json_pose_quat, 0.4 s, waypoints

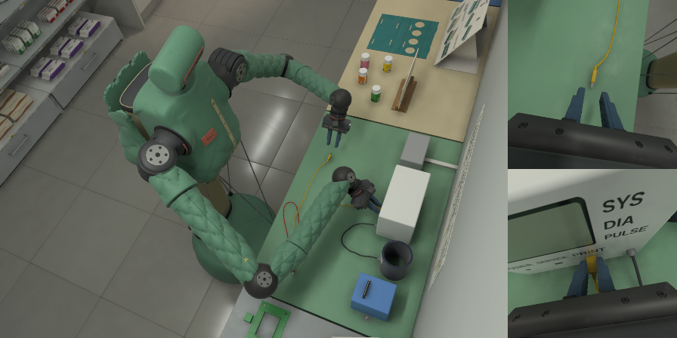R 777 99 47, 67 5 -74, 7 -100 0, 16. L 494 313 61, 1 -45 -89, -100 -2 0, 26. Base. Camera 967 -737 1649, -38 41 -83, 87 47 -16
{"right": {"position": [0.777, 0.099, 0.047], "rotation": [0.013, -0.932, -0.033, -0.362], "gripper": 0.016}, "left": {"position": [0.494, 0.313, 0.061], "rotation": [0.161, 0.695, -0.681, 0.166], "gripper": 0.026}, "base": [0.000, 0.000, 0.000]}

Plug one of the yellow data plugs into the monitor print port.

{"right": {"position": [0.775, 0.098, 0.047], "rotation": [0.011, -0.932, -0.029, -0.361], "gripper": 0.034}, "left": {"position": [0.494, 0.305, 0.035], "rotation": [0.165, 0.695, -0.680, 0.168]}}
